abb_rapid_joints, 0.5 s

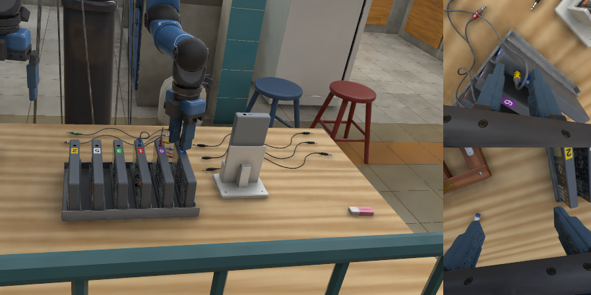R joints -16 34 80 0 -114 16, 597 -68 258, 0 0 -100, 0 100 0, 94. L joints 12 8 92 0 -100 -64, 478 296 109, 0 0 -100, 79 61 0, 34. Torso joints 802. Camera 1520 210 685, -86 16 -48, 10 98 14
T_ROB_R: MoveAbsJ [-16.0,33.8,80.3,0.0,-114.1,16.0], vmax, fine, tool0;
T_ROB_R: g_MoveTo 94.0;
T_ROB_L: MoveAbsJ [11.6,8.0,92.2,0.2,-100.4,-63.7], vmax, fine, tool0;
T_ROB_L: g_MoveTo 34.0;
Set_torso [802.3];

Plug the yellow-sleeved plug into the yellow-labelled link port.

T_ROB_L: MoveAbsJ [11.6,8.0,92.3,0.3,-100.5,-63.7], vmax, fine, tool0;
T_ROB_L: g_MoveTo 0.0;
